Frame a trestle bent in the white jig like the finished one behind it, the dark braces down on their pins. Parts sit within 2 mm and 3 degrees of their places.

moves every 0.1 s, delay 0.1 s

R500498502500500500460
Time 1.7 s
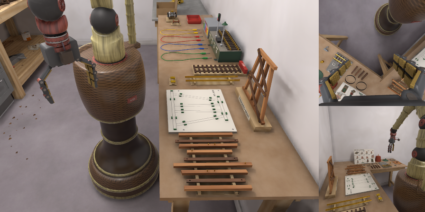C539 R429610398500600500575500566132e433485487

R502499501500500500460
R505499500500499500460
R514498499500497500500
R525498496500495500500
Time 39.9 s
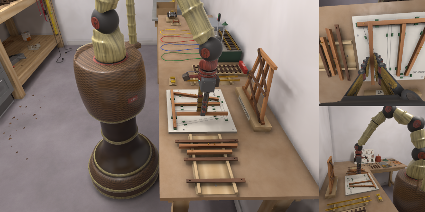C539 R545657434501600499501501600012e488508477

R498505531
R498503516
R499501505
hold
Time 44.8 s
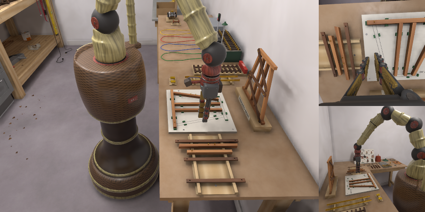C539 R546657420501600500500500600017e489512471

R501502451
R501504454
R500506461
R500504474
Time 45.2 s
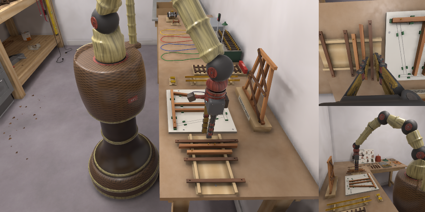C539 R547659399501600500500500600017e491519459

R500502488
R499499496
R499499500
hold
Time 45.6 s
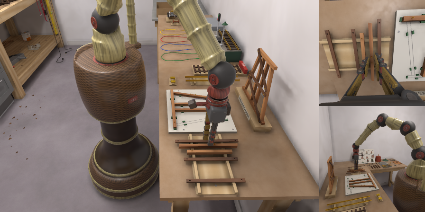C539 R547660394501600500500500600017e491523455

R499499500500500500500
hold
hold
R498502500
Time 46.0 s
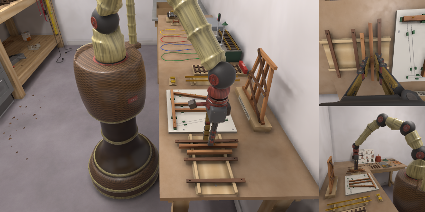C539 R547660394501600500500500600017e492523455

R497506500
R497508500
R498508500
R499507500
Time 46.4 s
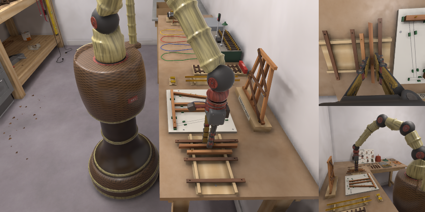C539 R547663394501600500500500600017e492525454

R499505500
R499502500
hold
hold
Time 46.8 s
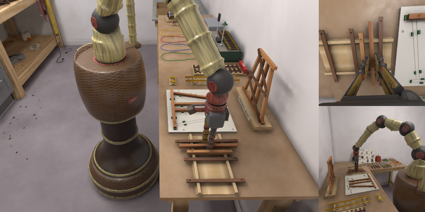C539 R547666393501600500500500600017e493527453

R498498501500500500483
hold
hold
hold
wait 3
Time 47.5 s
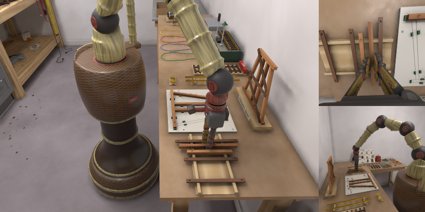C539 R547666394501600500500500600013e493526453

hold
hold
hold
R499491500
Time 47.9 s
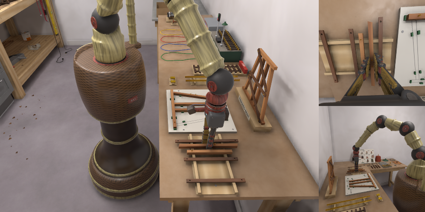C539 R547666394501600500500500600012e493526453

R499483501
R498476506500499500500
R497475515500497500500
R497483530500495500500
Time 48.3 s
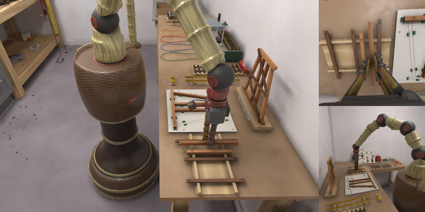C539 R547660394501600500499500600012e491523456

R497493543500493500500
R497500552501491500500
R497501555501491500500
R496505553501491500500
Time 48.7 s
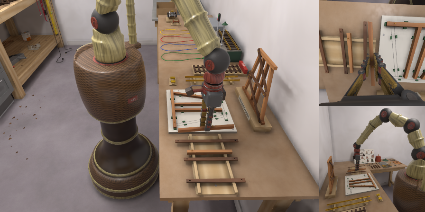C539 R546656411501600499489501599012e489514466

R496507546501492500500
R497506531501495500500
R498503516501497500500
R498501505
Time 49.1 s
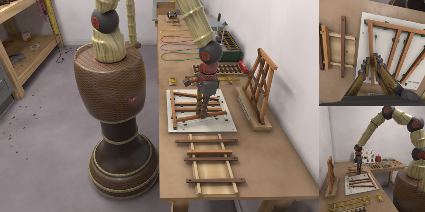C539 R545659431501600499478501597012e490511475

R498500501
hold
hold
R499502502500499500500
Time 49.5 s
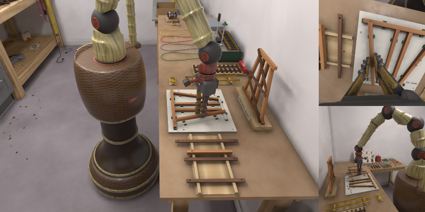C539 R545660432501600500477500597012e490511475

R500506503
R500509502500499500500
R499509500
R498507500
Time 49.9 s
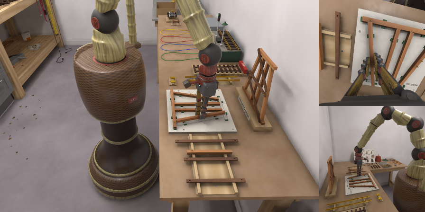C539 R546663433500600500475500597012e491512474

R497505500
R497503500
R498502500
hold
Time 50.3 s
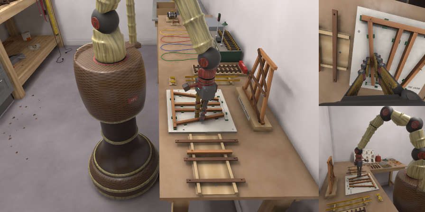C539 R545666433501600500475500597012e492514473

hold
hold
R498499500500500500510
R498499500500500500505
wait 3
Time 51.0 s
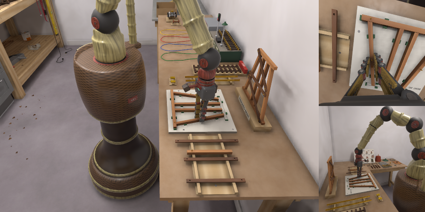C539 R545667433501600500475500597013e492514473

hold
hold
hold
R499491500
R499484499
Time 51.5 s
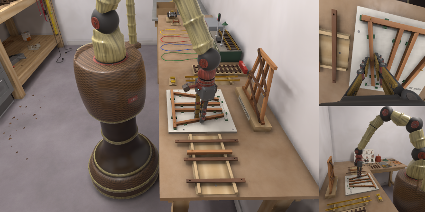C539 R545666433500600500475500597017e493514473

R499477495
R499474489500502500500
R500481474500504500500
R501492460500506500500
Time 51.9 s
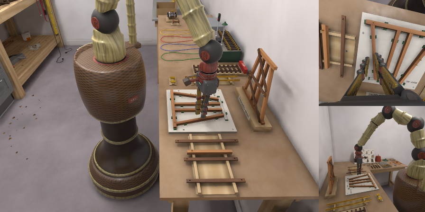C539 R545657429501600500477500597017e489510475

R502499452500507500500
R502499448500508500500
R501500448499508500500
R501500449499508499500
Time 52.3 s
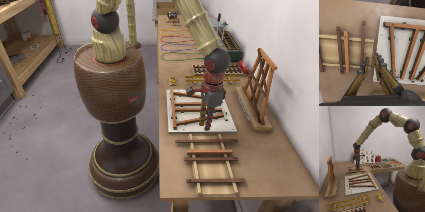C539 R546657408500600501488499599017e490515465

R501503453499507499500
R501505459499506500500
R500505473499504500500
R500502486499503500500
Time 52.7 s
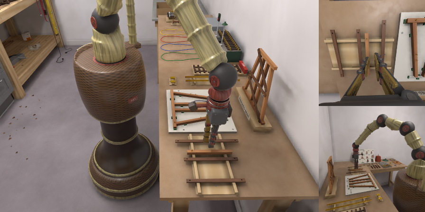C539 R547659389501600501498499600017e491524453

R499500496
R499499500
hold
hold
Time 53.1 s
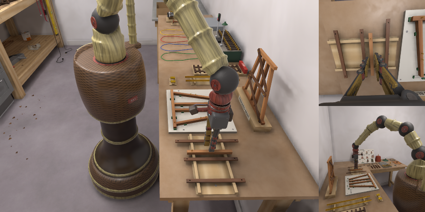C539 R547660387500600500500500600017e492527451

hold
R499502499
R498506499
R497508500
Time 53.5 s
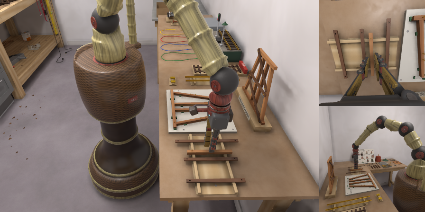C539 R547661386500600500500500600017e492527451

R498508500
R499507500
R499506501
hold
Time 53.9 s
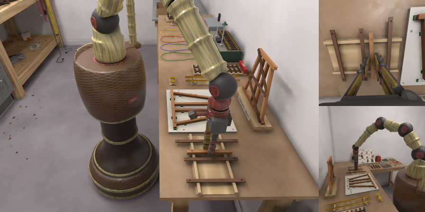C539 R547665386500600500500500600017e493529450

hold
R499498500
R498499500500500499483
hold
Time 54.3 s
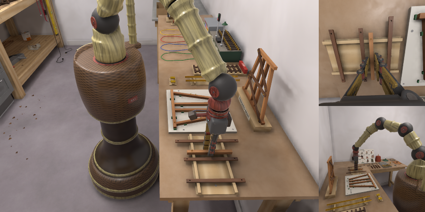C539 R547666386501600500500500600017e493530450

hold
hold
hold
hold
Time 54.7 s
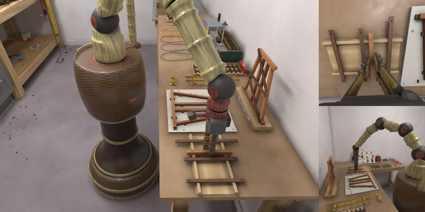C539 R547666386501600500500500600013e493530449

hold
hold
hold
hold
R499492501
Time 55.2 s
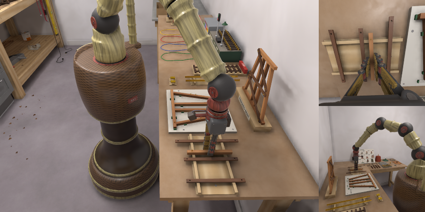C539 R547666386501600500500500600012e493530449

R499485501
R500477503500501500500
R501475507500504500500
R506482517500511500500
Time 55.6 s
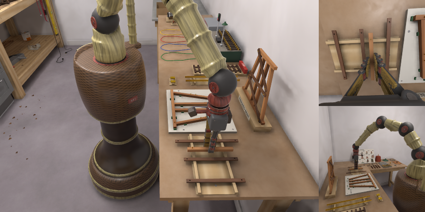C539 R547661387501600500500500600012e491526451

R510492529500518500500
R514498539500525500500
R517498545501529500500
R517498547501530500500
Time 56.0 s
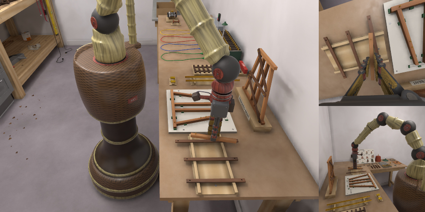C539 R551656398501600499526501597012e493521459

R517498546501530500500
R516499547501530500500
R517498546501531499500
R517498546501531499500
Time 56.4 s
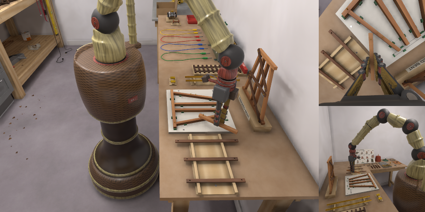C539 R560656418500600499565501576012e497517469

R517498546501530499500
R516501546501530500500
R516503546501530500500
R515504542501528499500
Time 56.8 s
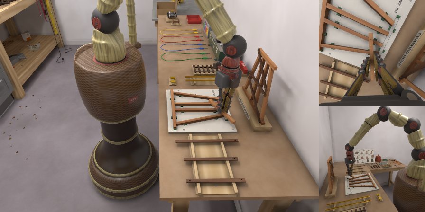C539 R568657438500600499592500539012e501515479

R513505535500524499500
R508504522501516499500
R503502511501508499500
R500500504
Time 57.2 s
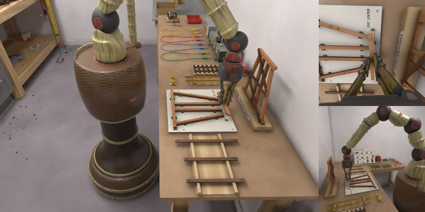C539 R574660454500600499600500505012e505516486

hold
R499498500500500500500
hold
hold
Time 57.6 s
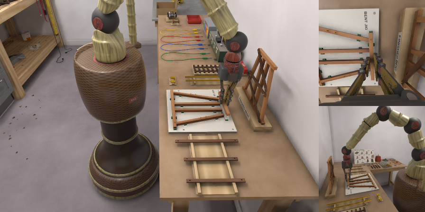C539 R575660455500600499600500503012e505516486

R498499500
R498499500
R499502501500501500500
R499505502500502500500
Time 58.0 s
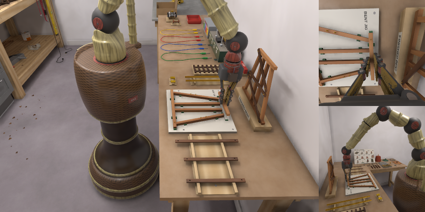C539 R575660455500600499600500503012e505517486

R499508502
R499508501
R498506500
R497503500
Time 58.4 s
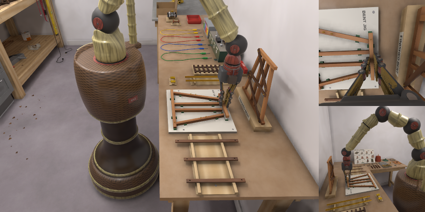C539 R575664455500600499600500501012e507519486

R496503500
R497504500
hold
hold
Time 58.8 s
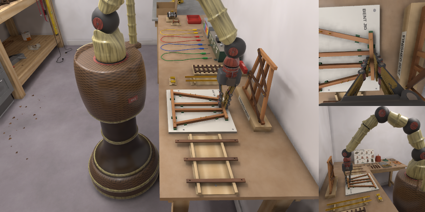C539 R574666455500600499600500501012e507520485

R499499500
hold
R499499500500500500510
R499498500500500500505
hold
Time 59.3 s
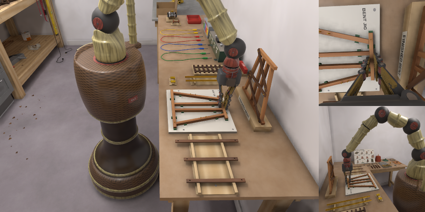C539 R574667455500600499600500501012e508520486

hold
hold
hold
hold
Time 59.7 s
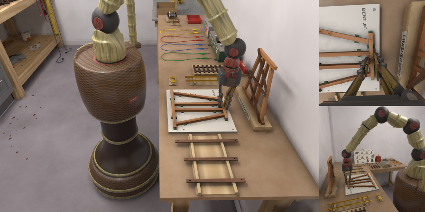C539 R574667455500600499600500501017e508520486

hold
R498493500
R498486500
R498477498500498500500
R496472494500495500500
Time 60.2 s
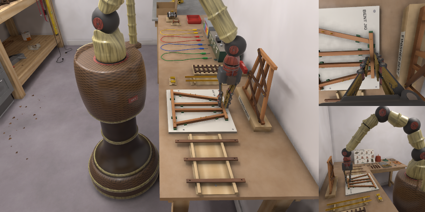C539 R574663455500600499600500501017e507519486

R491479485500488500500
R487490477500481500500
R484498470500475500500
R482499465500471500500
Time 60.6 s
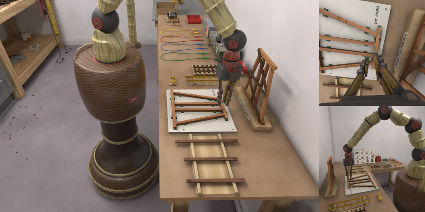C539 R570656447501600499597500523017e502514484

R481498464500470501500
R481498465500470501500
R481498465500469500500
R481498464499469500500
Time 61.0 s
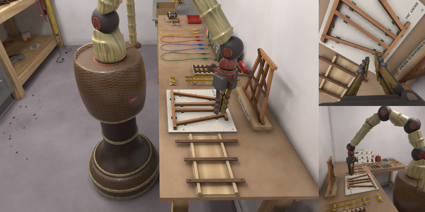C539 R562657432500600500578500563017e498515476

R481498464499470500500
R481499465499470500500
R481500465499469500500
R481502465500470500500
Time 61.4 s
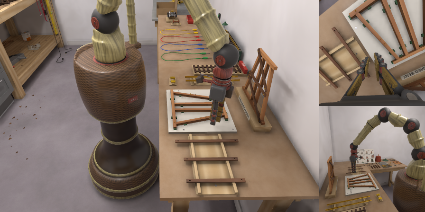C539 R555657416501600500541500591017e494516469

R483504468500472500500
R485506472499476500500
R490504482499484500500
R494501491499492500500
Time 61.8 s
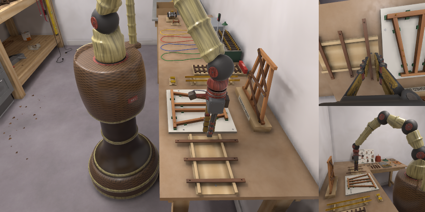C539 R548659403501600501504499600017e492519460

R497500497
hold
hold
hold
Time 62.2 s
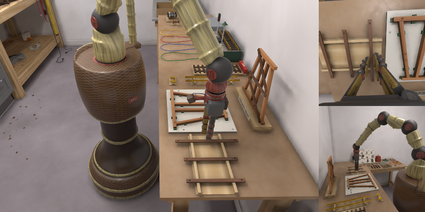C539 R547660402501600500500500600017e491520459

R498503499
R497508499
R497511499
R499510500
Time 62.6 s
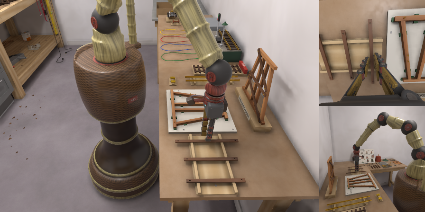C539 R547663401501600500500500600017e492522458

R499508501
R499506501
hold
R498500500
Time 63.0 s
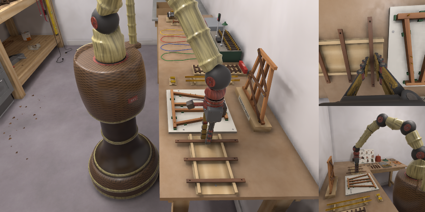C539 R547667401501600500500500600017e493524457

R498498500500500500483
hold
hold
hold
